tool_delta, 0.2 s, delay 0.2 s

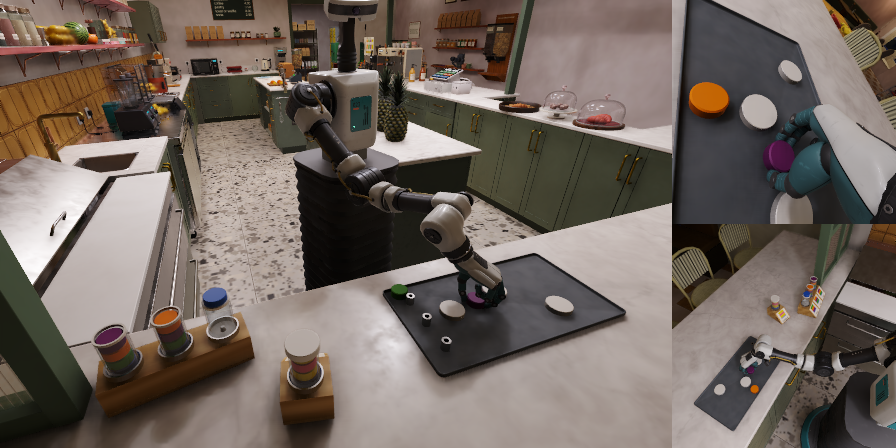R 326 559 625, 1 100 0, 95 -1 -30, 36, tips 15 20 124, 24 71 125, 6 70 125, -10 41 65, -21 39 58. Base. Camera 580, -1 48 88, 100 2 0

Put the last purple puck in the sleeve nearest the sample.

R496493477500500500485t501513498i499495499m500493498r500500496l501500496 B500500500
